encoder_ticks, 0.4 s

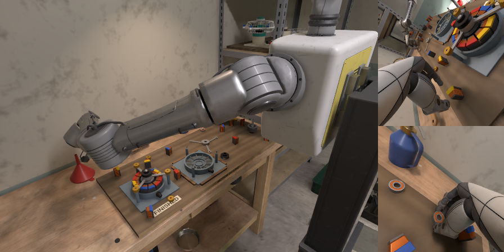R joints 23 39 -36 86 22 -54 40, 682 -336 34, 0 0 -100, 100 0 0, 24, tips 15 31 134, 26 71 135, 6 71 135, -10 44 69. L joints 46 52 -48 63 111 -68 -108, 684 373 93, 30 -8 -95, 26 97 0, 22, tips 14 -24 134, 17 -77 135, 7 -47 80, -11 -43 71. Torso joints 933. Base. Camera -173 654 709, 67 -58 -47, -67 -74 -4
2313,2487,1638,3024,2300,1436,2499,24,15,31,134,26,71,135,6,71,135,-10,44,69,2573,2643,1497,2769,3310,1274,815,22,14,-24,134,17,-77,135,7,-47,80,-11,-43,71,933,0,0,2048

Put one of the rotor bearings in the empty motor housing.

2312,2504,1645,3092,2308,1383,2508,9,17,51,128,24,61,132,6,61,131,-10,44,64,2572,2644,1497,2771,3310,1274,816,23,14,-24,134,16,-78,135,7,-47,80,-11,-43,72,933,0,0,2048
